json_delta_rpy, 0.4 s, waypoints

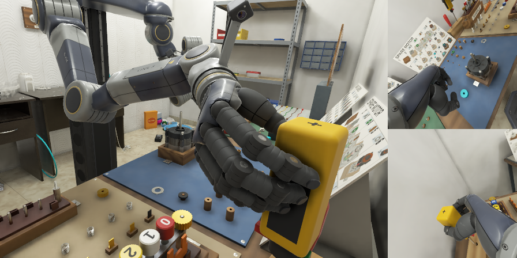R 760 -397 253, 93 -14 -34, -15 -99 0, 36, tips 15 21 124, 20 72 125, 3 72 125, -13 72 122, -28 69 110. L 358 115 163, 0 0 -100, -85 52 0, 9, tips 17 -30 106, 18 -65 108, 6 -43 74, -10 -40 66, -21 -39 59. Base. Camera 764 -585 332, -49 82 -32, 85 53 6

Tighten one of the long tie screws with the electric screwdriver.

{"right": {"position": {"x": -12.3, "y": 12.9, "z": 84.8}, "rotation": {"roll": 0.4, "pitch": -0.4, "yaw": 4.5}, "grip": 0.22, "thumb": {"thumb_x": 4.0, "thumb_y": 37.4, "thumb_z": -14.2}, "index": {"index_x": -0.4, "index_y": -21.3, "index_z": -6.2}, "middle": {"middle_x": 0.6, "middle_y": -11.5, "middle_z": -3.4}, "ring": {"ring_x": 0.5, "ring_y": -5.6, "ring_z": -1.4}, "little": {"little_x": 0.7, "little_y": -2.1, "little_z": -0.6}}, "left": {"position": {"x": -28.7, "y": -12.2, "z": -12.5}, "rotation": {"roll": 0.2, "pitch": 0.1, "yaw": 12.8}, "grip": 0.09, "thumb": {"thumb_x": 0.0, "thumb_y": 0.0, "thumb_z": -0.2}, "index": {"index_x": -0.3, "index_y": 0.2, "index_z": -0.1}, "middle": {"middle_x": 0.4, "middle_y": -0.2, "middle_z": -0.1}, "ring": {"ring_x": 0.0, "ring_y": 0.0, "ring_z": -0.2}, "little": {"little_x": 0.2, "little_y": 0.0, "little_z": 0.1}}, "base": {"forward": 0.1, "left": 0.1, "turn_left": 0.0}}
